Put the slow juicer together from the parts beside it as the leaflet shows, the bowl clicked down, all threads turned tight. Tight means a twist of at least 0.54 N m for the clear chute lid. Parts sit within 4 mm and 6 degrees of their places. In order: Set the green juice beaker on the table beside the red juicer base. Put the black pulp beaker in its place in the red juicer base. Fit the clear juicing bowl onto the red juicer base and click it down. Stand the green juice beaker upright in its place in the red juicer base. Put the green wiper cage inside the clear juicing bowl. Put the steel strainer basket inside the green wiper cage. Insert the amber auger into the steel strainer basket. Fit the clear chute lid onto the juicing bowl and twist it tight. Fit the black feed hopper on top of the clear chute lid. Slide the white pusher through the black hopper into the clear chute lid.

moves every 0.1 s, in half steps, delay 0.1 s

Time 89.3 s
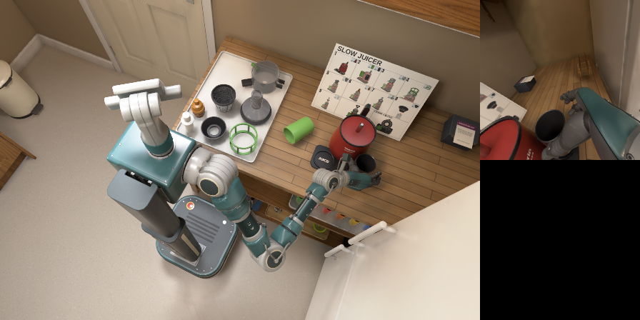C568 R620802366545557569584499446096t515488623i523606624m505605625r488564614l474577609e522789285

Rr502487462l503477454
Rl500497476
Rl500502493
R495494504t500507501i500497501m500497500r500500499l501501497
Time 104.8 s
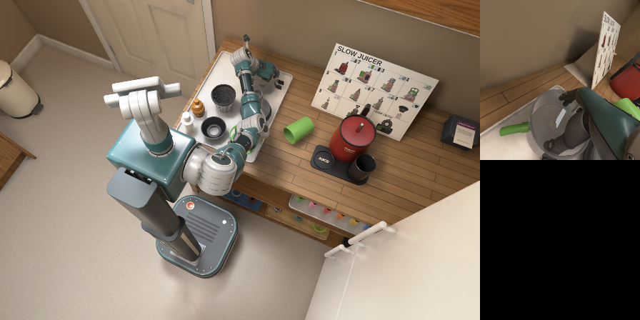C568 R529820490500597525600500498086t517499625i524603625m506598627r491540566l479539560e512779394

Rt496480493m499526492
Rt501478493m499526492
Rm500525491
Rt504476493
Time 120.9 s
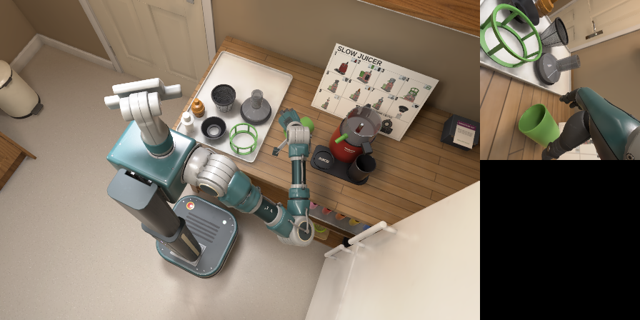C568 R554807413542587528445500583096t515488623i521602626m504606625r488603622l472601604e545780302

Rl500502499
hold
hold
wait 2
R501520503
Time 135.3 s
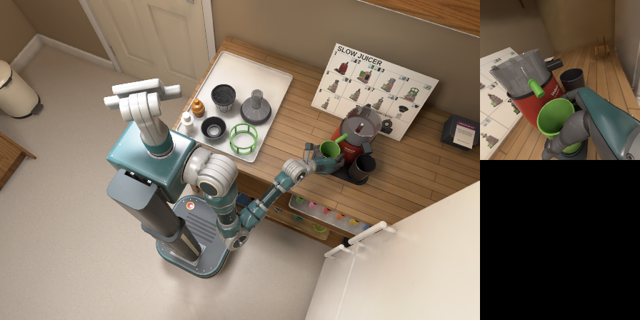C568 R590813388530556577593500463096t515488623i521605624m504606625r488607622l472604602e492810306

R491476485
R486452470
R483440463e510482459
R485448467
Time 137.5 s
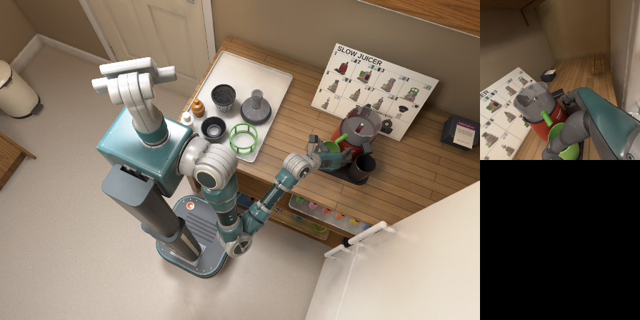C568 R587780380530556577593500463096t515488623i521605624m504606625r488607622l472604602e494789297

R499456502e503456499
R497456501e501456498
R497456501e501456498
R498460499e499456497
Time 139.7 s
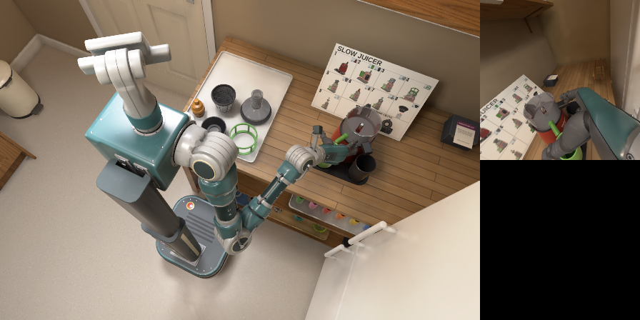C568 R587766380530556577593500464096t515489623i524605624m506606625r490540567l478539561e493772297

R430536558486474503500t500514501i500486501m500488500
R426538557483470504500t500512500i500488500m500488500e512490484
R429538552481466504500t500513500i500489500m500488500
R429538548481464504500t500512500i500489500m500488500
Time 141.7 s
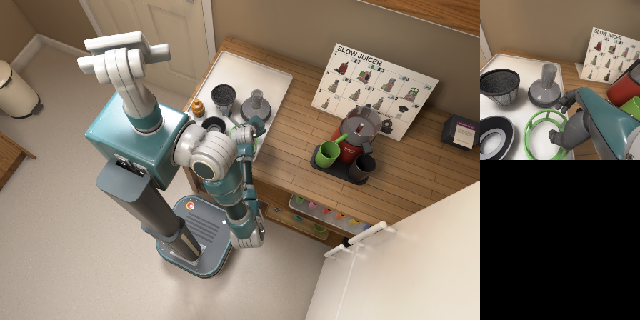C568 R506806411476594525572500570041t515519624i524575625m506575625r490540566l479539560e504770299

R486504500498498499500e499500502
hold
hold
hold
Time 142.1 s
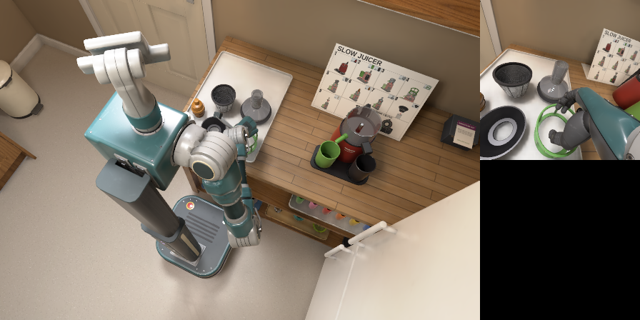C568 R500808411477595522569500573041t515519624i524575625m506575625r490540566l479539560e503771299

hold
R498528499
R501556498
R500570496
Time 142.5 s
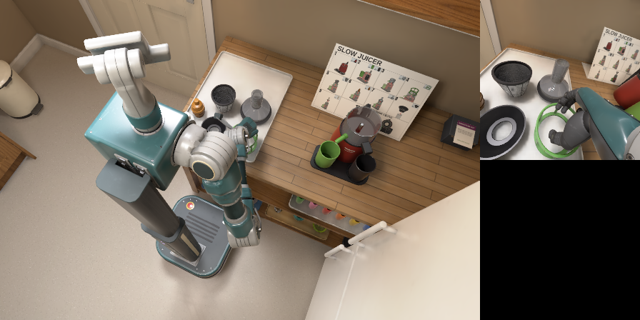C568 R501811411476595522569500572041t515519624i524575625m506575625r490540566l479539560e502771299

R499566497
R498560499
R498548499
R498526499
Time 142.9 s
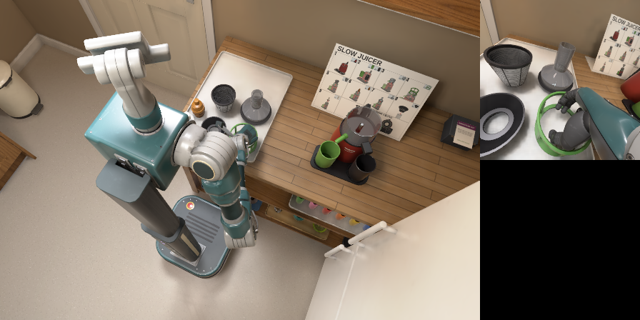C568 R501826411476595522569500573041t515519624i524575625m506575625r490540566l479539560e499771299

hold
hold
hold
Rt500494500i500506500m500506500
Rt500488500i500512500m500512500
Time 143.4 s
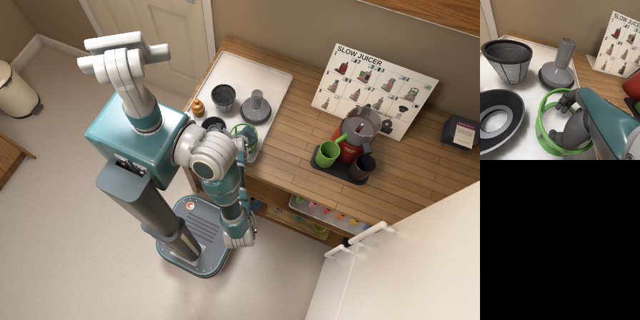C568 R501827411476595523569500572044t515517624i524576625m506577625r490540566l479539560e499772299

Rt500484500i500516500m500516500
Rt500480500i500514500m500519500
Rt501477499m500522499
Rt501475497i500504500m500523497
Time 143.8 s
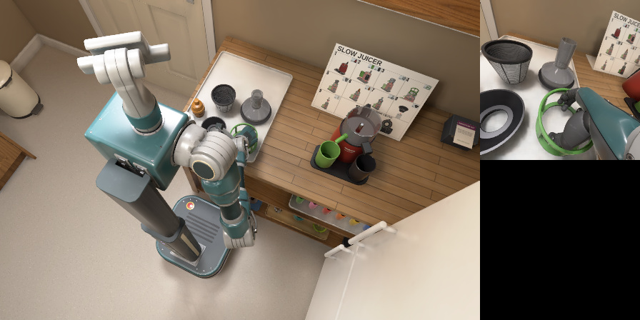C568 R501827411476595522569500572059t514513626i524593625m506583627r490540566l479539560e499772299

Rt502473496m500523496
Rt503470494m499524495
Rt504467493m499526494
Rt504465492m499527494
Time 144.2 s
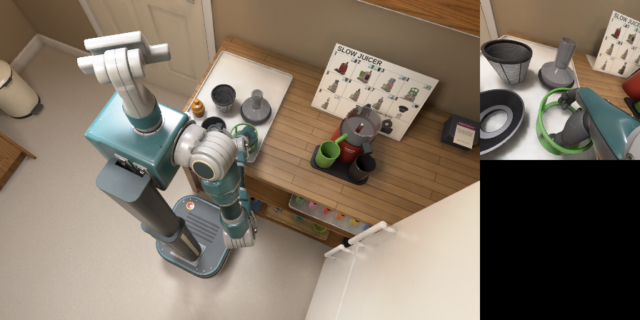C568 R501827411476595522569500572063t513512626i524595625m507585627r490540566l479539560e499772299

Rt505463491m499529493
R497500501t505466490m498527492
Rt506471491m497528491
Rt504479494i500499500m498520495
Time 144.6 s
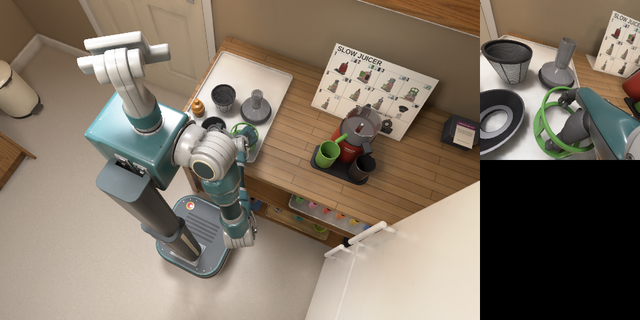C568 R501827411476595523569500572076t514501626i524595625m507589627r490540566l479539560e499772299

Rt501494499i500497501m499508499r500500499l500500499
Rt501501500i499495501m499503499r500500497l501500497
Rt501501500i500495501m499502499
Ri500497500m499502499r500500497l501501497
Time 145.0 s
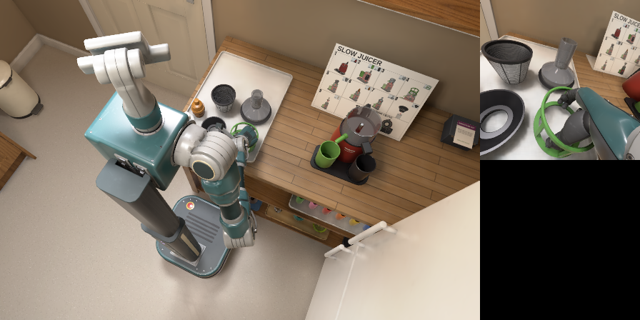C568 R501827411476595523569500572065t515509627i523591626m507587626r490540564l479539558e499772299

Rt500496499i500499500r500500497l501500497
R499500502t500493499i500502500m500505500r500500497l500500498
R499502502t500491499i500503500m500506500r500500497l500500498
Rt500489498m500507499r500501498l500501499
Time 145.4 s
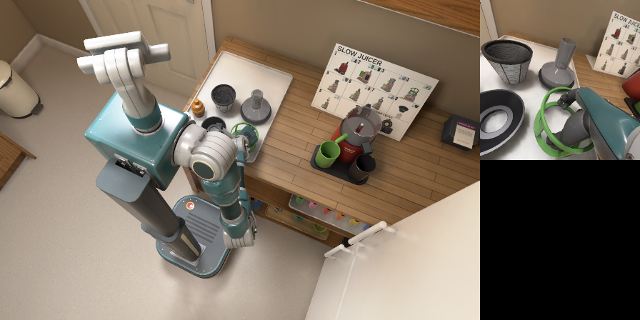C568 R501827411477595523569500572065t514509627i524591626m507587626r491540560l479539555e499772299

Ri500502499r499502500
R498500499t501489498m499507499l500500501
R498494499m499509499r500500502l500500502
R503468499i500501500r500500502
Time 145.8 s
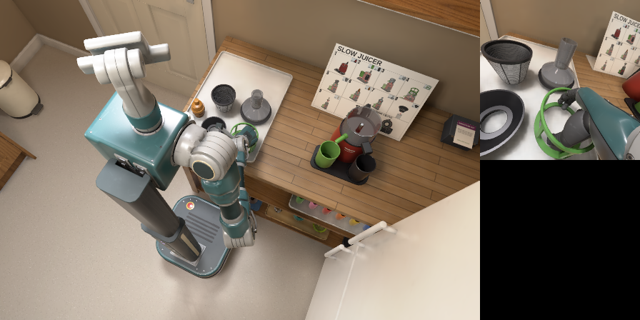C568 R501827411477595523569500572064t514510627i524593625m507585626r490541560l479540555e499772299

R511436498i500501500r500500502l500500502
R532422494500498500500r500500502e551482490
R552424488e570474487
R575430486500498500500l501500501e582464486
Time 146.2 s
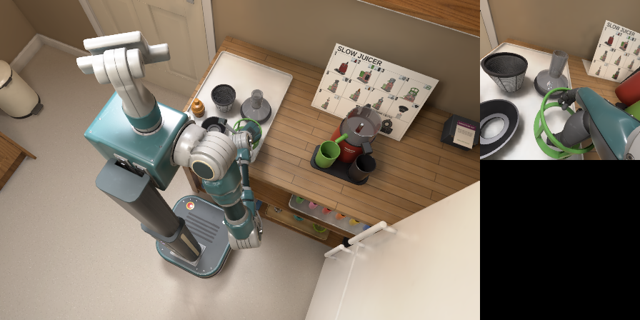C568 R506815410476595522568500573065t514510627i524594625m507585626r490541563l478540557e503770298

R587432486500498500500r500500501
R591434487500496500500m500510499
R591434487
R593434488500498500500
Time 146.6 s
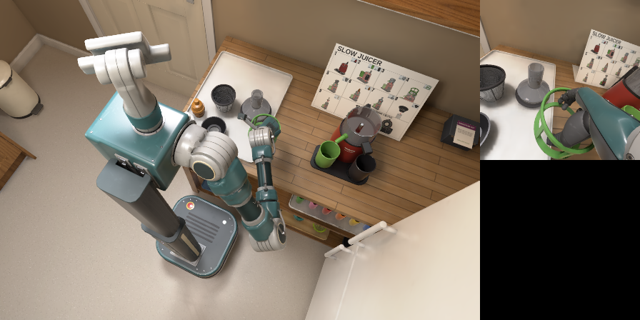C568 R526799407476595522567500574065t514510627i524594625m507585626r490541564l479540558e525758294

R595434489500498500500
R596436490500496500500t501488498
R595436492
R594434494500498500500e564418493
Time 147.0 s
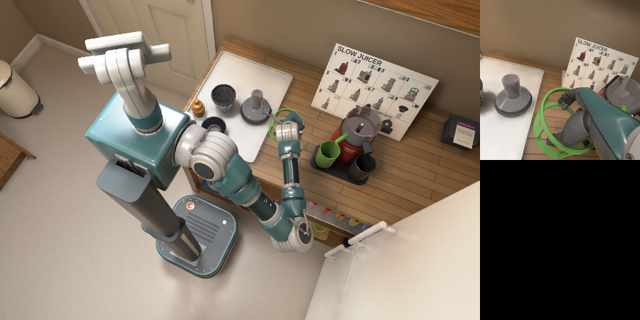C568 R544787405475594521566500576064t514510626i524594625m507585626r490541564l479540558e537747292

R593434495501498498500e557418496
R595436496e548424500
R596438497500498500500e539434506
R597440500500496500500e533444511
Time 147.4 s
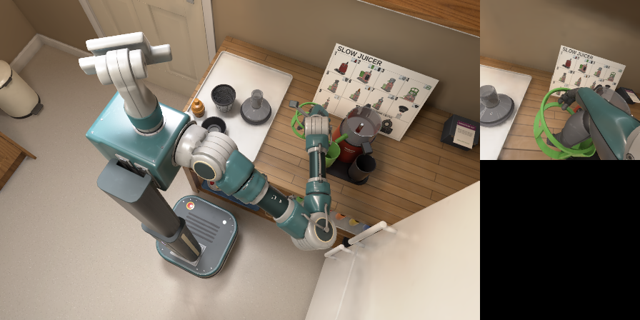C568 R567773403475594521564500576064t514510626i524594625m507584626r490541564l479540558e550728292

R599448501
R602464501500498500500
R605478503500498500500
R611490504501498498500
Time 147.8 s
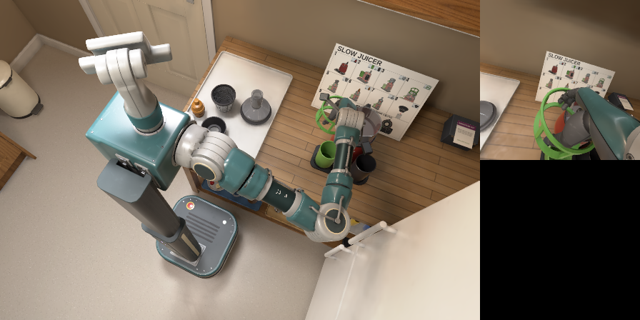C568 R586765404474594520563500578064t514510626i524594625m507584626r490541564l479540558e555721295

R613498505501498498500
R609504508
R595508511500498500500
R560506507
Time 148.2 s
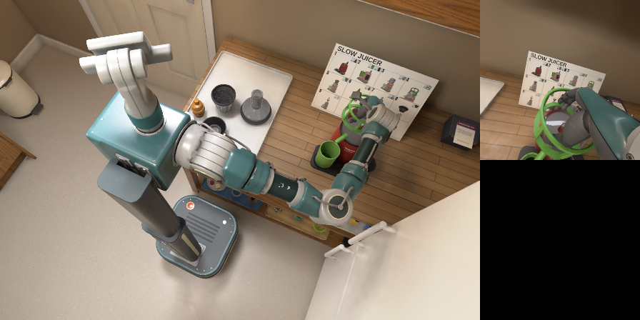C568 R610765405474594520562500579064t514510626i524594625m507584626r490541564l479540558e559724307

R522502502
R501498498499500497500
hold
R497500498
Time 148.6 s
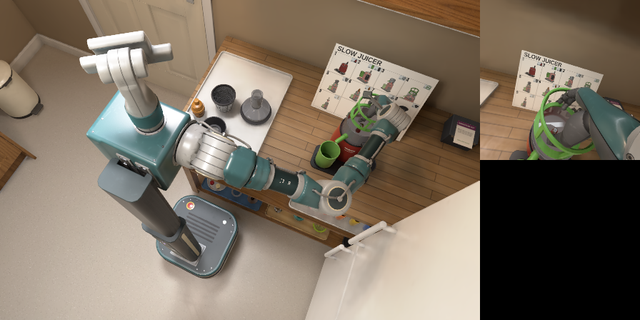C568 R616766406474594520561500579064t514510626i524594625m507584626r490541564l479540558e560726314

hold
hold
hold
R495496497
R493496496
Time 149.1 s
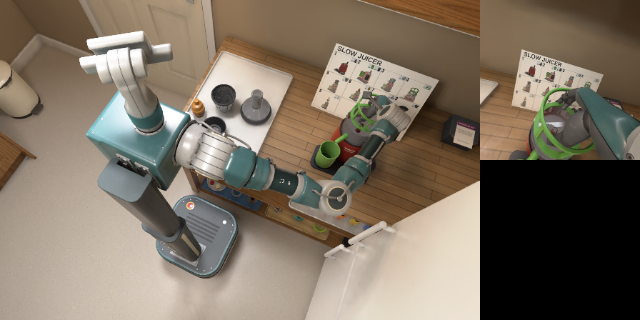C568 R616766406474594520561500579064t514510626i524594625m507584626r490541564l479540558e560727314

hold
hold
hold
R496500500501500491500
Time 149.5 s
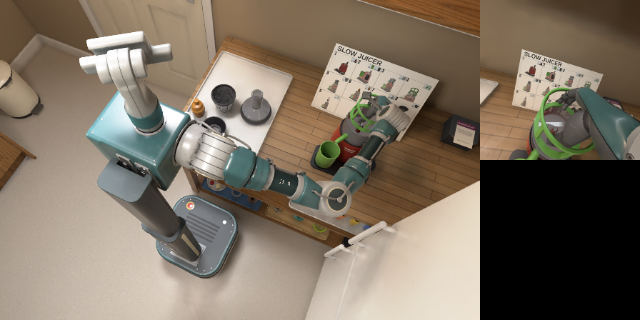C568 R615766406474594520561500579064t514510626i524594625m507584626r490541564l479540558e560726314

R494504498502500485500
R492506497504500483500
R492506497504500483500
R491504499
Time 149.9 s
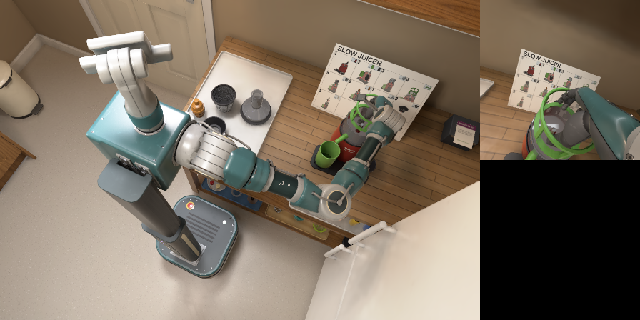C568 R615767406483596522561493579064t514510626i524594625m507584626r490541564l479540558e559726309

hold
hold
hold
hold
R497498498
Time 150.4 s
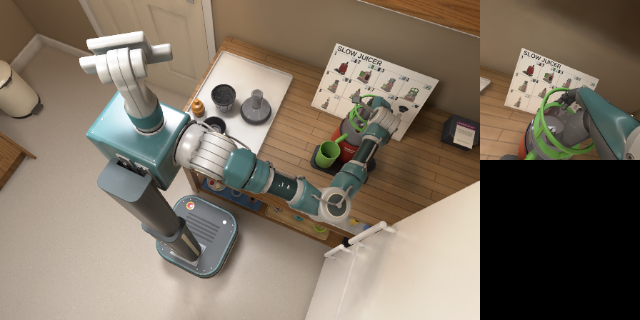C568 R615768406486597522561491579064t514510626i524594625m507584626r490541564l479540558e559726309

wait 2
R498508499
R500520500
R500534500
R497540501
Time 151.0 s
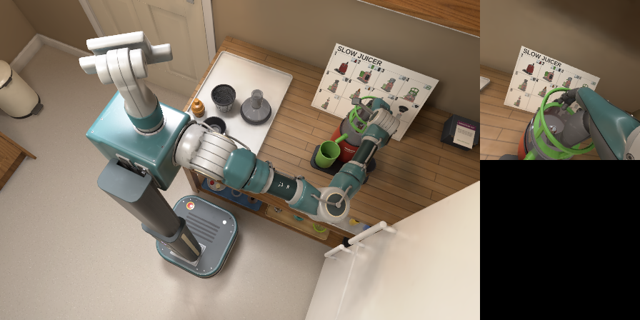C568 R615771406486597522561491579064t514510626i524594625m507584626r490541564l479540558e558727309

R496544500
R496544500
R497544498
R497542498
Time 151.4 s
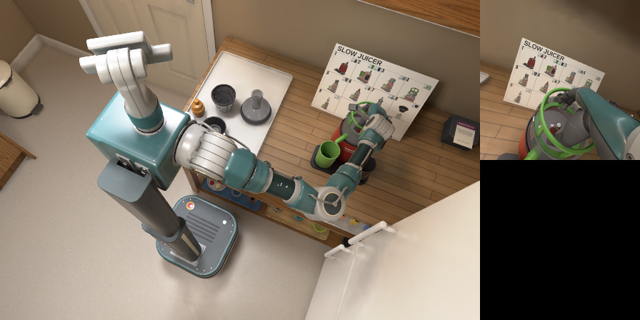C568 R615780406486597522561491579064t514510626i524594625m507584626r490541564l479540558e557732311

R496540500
R496536500
R496528500
R497520498
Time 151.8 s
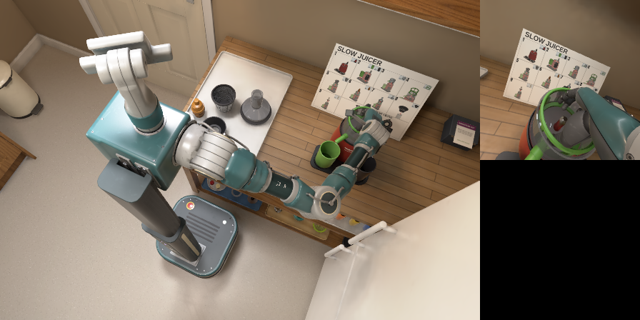C568 R615789406486597522561491579064t514510626i524594625m507584626r490541564l479540558e555736313

R497512498
hold
hold
R496504500
R496508500
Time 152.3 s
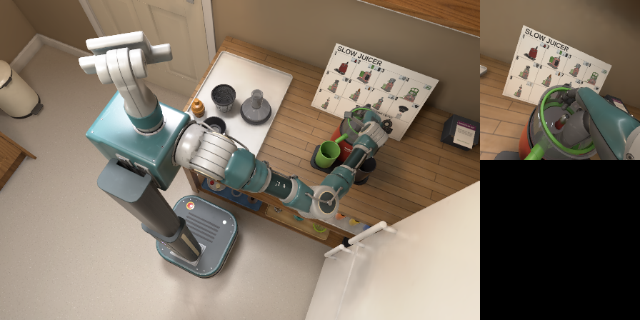C568 R615791406486597522561491579064t514510626i524594625m507584626r490541564l479540558e554737314

hold
hold
Rt501494499i500494500m499498498
Rt501505500i499488501m499493498r500500498l500500499
Rt502517498i499484500m499489497r500500497l500500498
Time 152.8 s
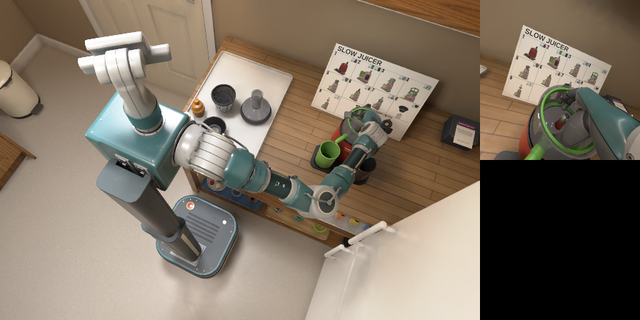C568 R616791406486597522561491579063t514510626i524593625m507583626r490541564l479540558e554737314

Rt502521497i499485499m499489498l500500498
Rt501519495i500487498m500488498r500500497l500500498
Rt499495500i501497500m500502502r500501503l500499503
R497496498l500499504
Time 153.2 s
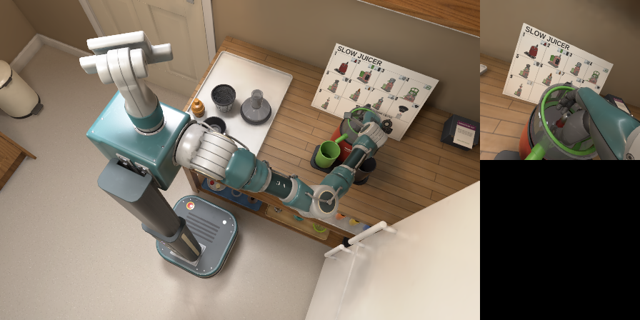C568 R615793406486597522561491579023t516532623i523572625m506567623r490541561l479540555e554738314

hold
Rt500494500r500500502
Rr500499501
R497496498t500497499
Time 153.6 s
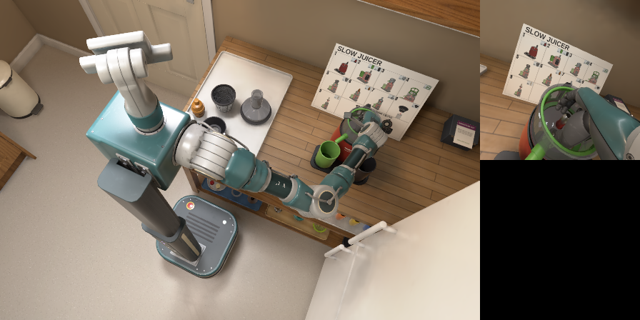C568 R616792406486597522561491579038t515521625i524574625m506574625r490542565l478539559e554738314

R495478497t499497500r500499501
R495450497
R497430498
R494428501t500501500i500499500m500499500
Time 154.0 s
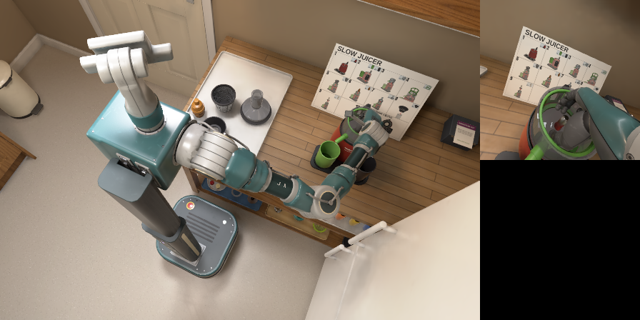C568 R616788406486597522561491579041t515518624i524574625m506574625r490540566l478539559e555736313

R486434510t500506500i500495500m500495500
R475442520499498502500
R455460538498496503500t500505500i500495500m500495500
R434478555497496505500t500505500i500496500m500496500
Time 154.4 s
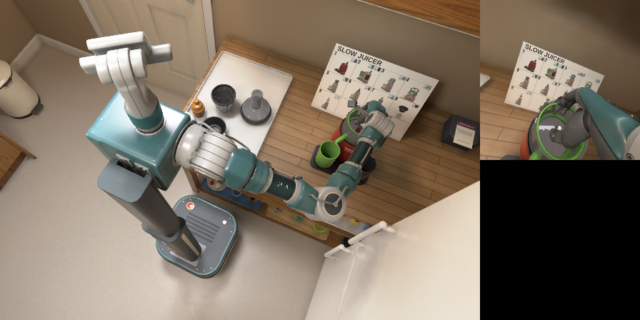C568 R613775408486597522560491579033t515522624i524570625m506570625r490540566l478539559e557730311

R418498566496494507500t500502500i500499500m500499500
R414510568497492508500t501510498i500495499m500496499r500500498l500500499
R412518567497492508500t500501500i500499500m501500500r499500500l501500500
R409522565496492510500t501507498i500496499m500497499r500500499l501500499
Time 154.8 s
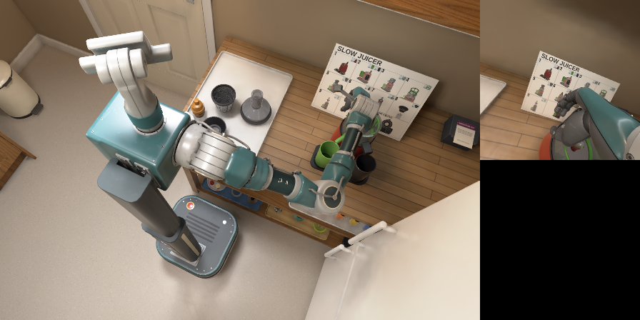C568 R596774422480596518557496582021t515530624i524565625m506566625r490540565l478539559e557735320

R407522564495490508500t500497501i500502501m500501501r500500501l500500501
R405522563495490508500
R405522560495490508500i500502500
R404522558495492508500
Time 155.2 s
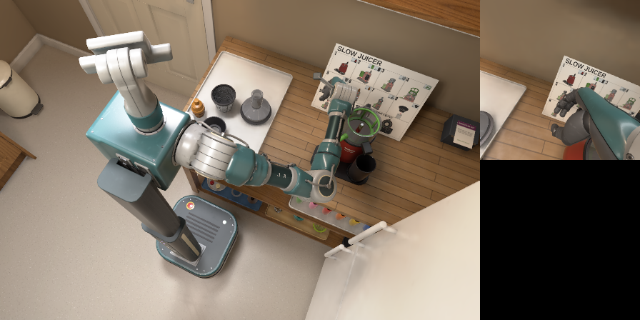C568 R577779436472595513551503586023t515528624i524566626m506566625r490540566l478539560e554742331

R402522556495492508500
R402522554495490508500
R400524550495490508500
R399524547495492508500
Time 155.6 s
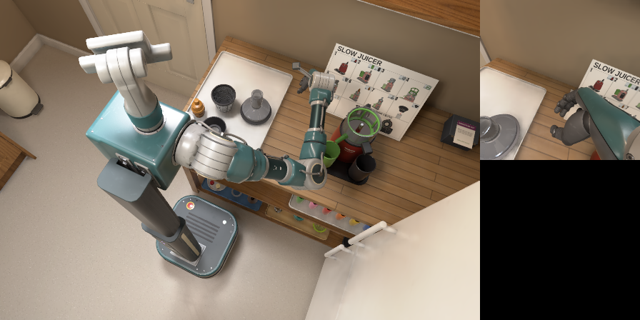C568 R560783446467594508546509589024t515527625i524566625m506567626r490540566l478539560e550746339

R397522546495492508500
R397522546495490508500
R395524542493490507500
R396524541493492507500
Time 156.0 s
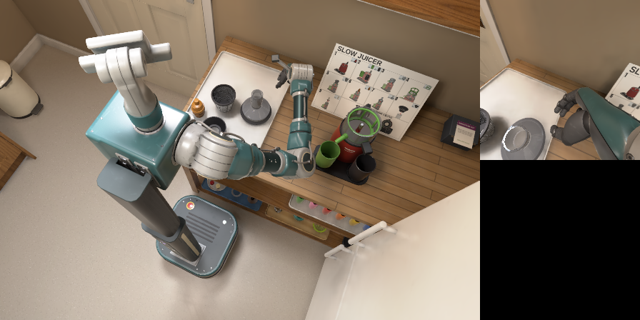C568 R539788456460592501539516591024t515527625i524566625m506567626r490540566l478539560e543752350

R395526535493492507500
R395528535496490507500
R394532532496492507500
R395536528494492506500e455512545
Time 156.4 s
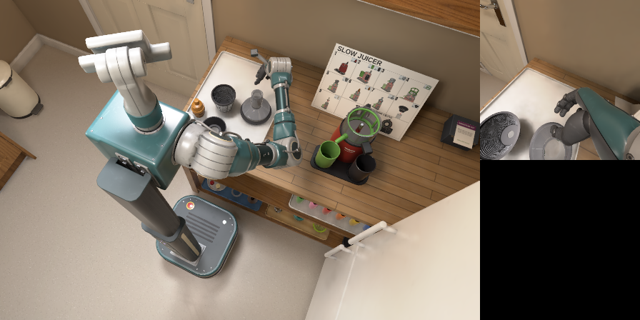C568 R515795465455589493531522592024t515527625i524566625m506567626r490540566l478539560e532757363

R397536524494494506500e454510542
R402534523495494504500
R427524515
R461512509
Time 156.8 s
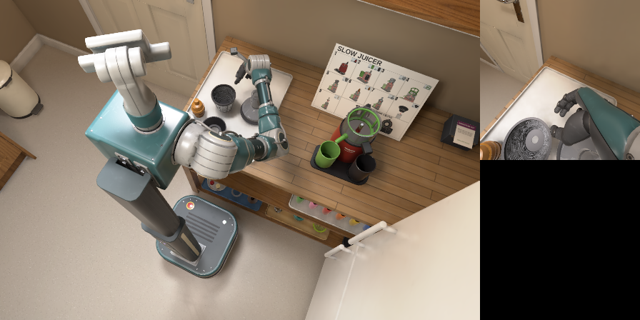C568 R494802470453587487526527593024t515527625i524566625m506567626r490540566l478539560e523759371

R488504500
R497500498
hold
hold
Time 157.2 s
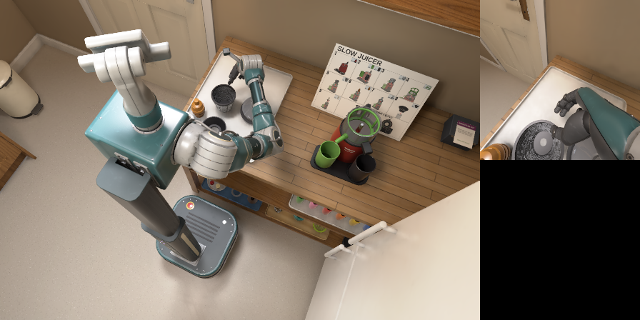C568 R492803470453587488526527593024t515527625i524566625m506567626r490540566l478539560e522759371

hold
hold
R483522494
R470546488
R465552487
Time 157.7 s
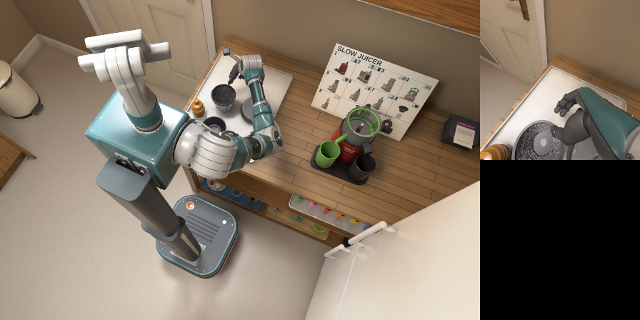C568 R490806470453587488526527593024t515527625i524566625m506567626r490540566l478539560e520761370

R475540491
R486524496500500500500
hold
hold
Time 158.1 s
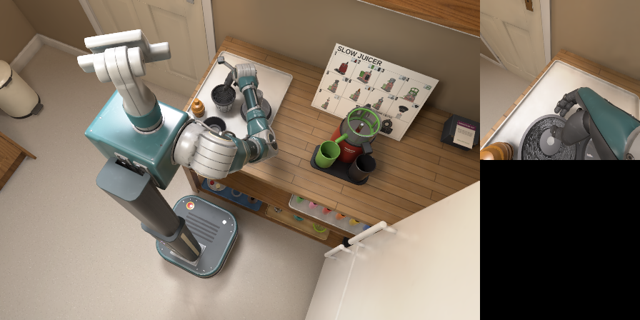C568 R486813469453587487526527593024t515527625i524566625m506567626r490540566l478539560e518762369

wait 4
R498500499
hold
hold
hold
Rt500506500i500496501m500494500
hold
Rt500506500i500495500m500494500
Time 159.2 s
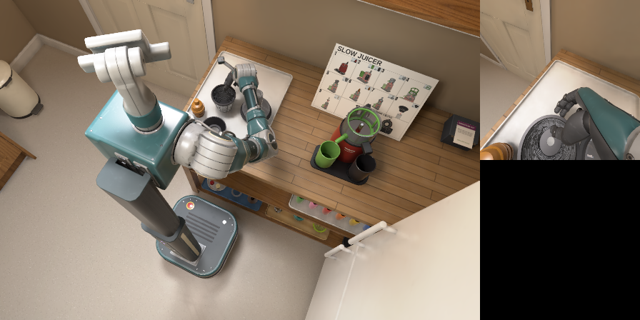C568 R486813469452587487526527593022t515528625i524565625m506565626r490540566l478539560e518762369

Rt500505500i500493500m500494500
Rt500505500i500493500m500494500
Rt500505500i500493500m500494500
Rt500505499i500493499m500494499
